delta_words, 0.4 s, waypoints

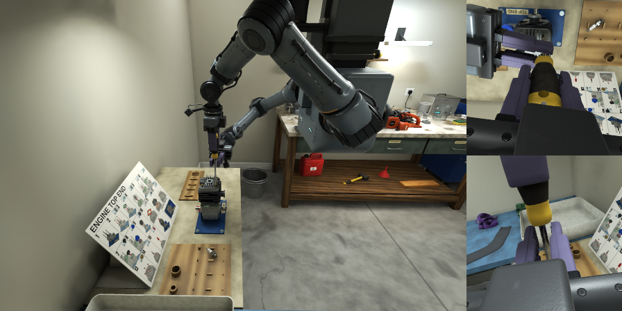R -71 453 808, -19 0 -98, -98 0 19, 17. L -71 376 807, 0 100 0, -16 0 -99, 33. Base. Camera 772, 0 46 89, 100 0 0

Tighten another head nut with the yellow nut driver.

R left 8 up 20 away 1 tipaway 0 L left 9 up 21 ccw 21 close 10 B500500500
